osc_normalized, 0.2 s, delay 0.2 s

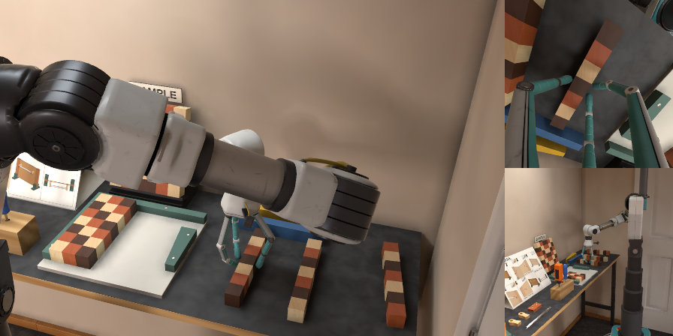R 398 -397 31, 0 0 -100, 25 97 0, 37, tips 0 -45 199, 13 8 200, -13 8 200. Base. Camera -566 -448 878, 85 2 -53, 4 -100 2

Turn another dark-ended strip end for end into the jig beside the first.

[0.000, 0.000, 0.000, 0.000, 0.000, 0.000, 0.68, 0.000, 0.095, 0.000, 0.000, 0.000, 0.000, 0.000, 0.000, 0.000, 0.000, 0.000, 0.000]
